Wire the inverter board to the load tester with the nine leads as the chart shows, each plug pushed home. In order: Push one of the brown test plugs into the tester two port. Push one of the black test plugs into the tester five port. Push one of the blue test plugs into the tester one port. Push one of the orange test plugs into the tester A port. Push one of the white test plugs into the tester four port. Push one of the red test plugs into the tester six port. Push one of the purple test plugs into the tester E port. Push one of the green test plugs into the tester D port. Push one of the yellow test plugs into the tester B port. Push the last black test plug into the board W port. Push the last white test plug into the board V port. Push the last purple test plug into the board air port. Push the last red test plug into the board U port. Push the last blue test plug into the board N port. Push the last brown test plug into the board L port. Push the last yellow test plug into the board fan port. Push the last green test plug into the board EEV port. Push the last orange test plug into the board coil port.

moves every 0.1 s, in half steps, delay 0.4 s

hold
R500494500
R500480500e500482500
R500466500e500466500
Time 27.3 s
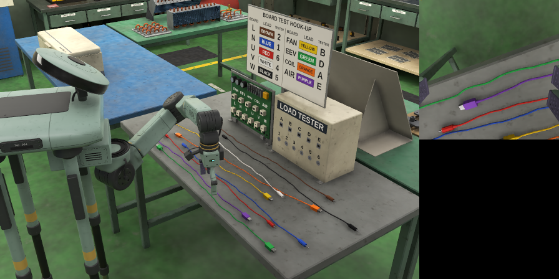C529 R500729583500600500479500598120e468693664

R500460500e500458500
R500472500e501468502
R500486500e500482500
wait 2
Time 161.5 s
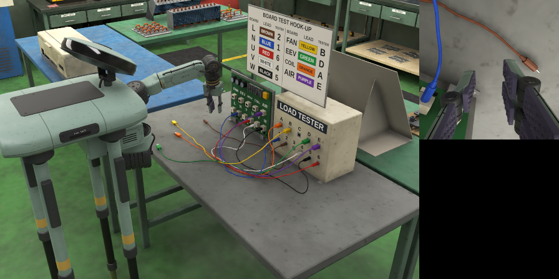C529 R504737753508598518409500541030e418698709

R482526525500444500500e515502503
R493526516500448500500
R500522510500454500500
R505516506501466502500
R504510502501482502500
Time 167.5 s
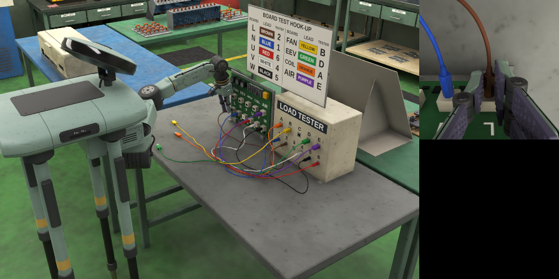C529 R519742763516598511445499584012e433704711

R500500500
hold
hold
hold
hold
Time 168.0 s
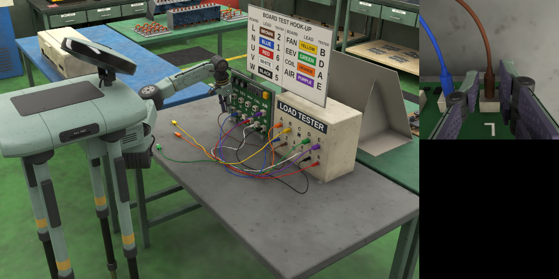C529 R518742763516598511446500584022e434704711

R489492493500498500508
R476482486
R454472478500486500500
R438468473499472498500e432480495
R417474477499456498500e416480491
R402486486500446500500e412482486
R393500498498440501500e412488483
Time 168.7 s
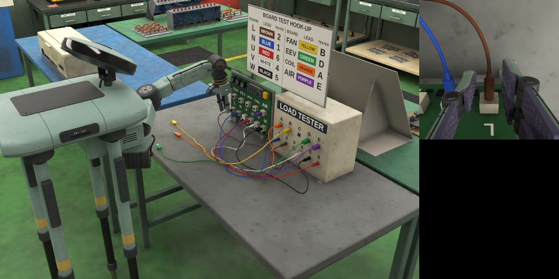C529 R515740761516598511445500583030e431703711

R393508507498438501500e417492479
R393514514497438500500e428496481
R397516516497438500500e433498477
R396516517498438501500e437498476
R398516517498438501500e446496477
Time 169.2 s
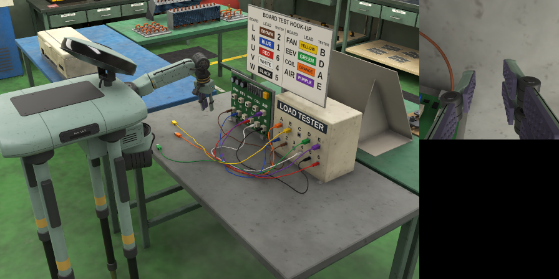C529 R495735756511598517417500556030e410699708

R407518518498438501500
R418522519498440501500
R438526516500440500500
R456528515500442500500e491500495
R478528510500450503500
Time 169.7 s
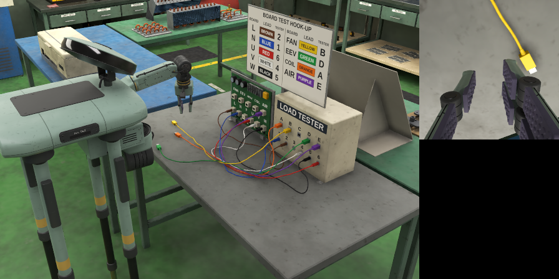C529 R467739760501598519400501503030e392698701

R494524505500462503500
R501514502500480500500
hold
R500500500
hold
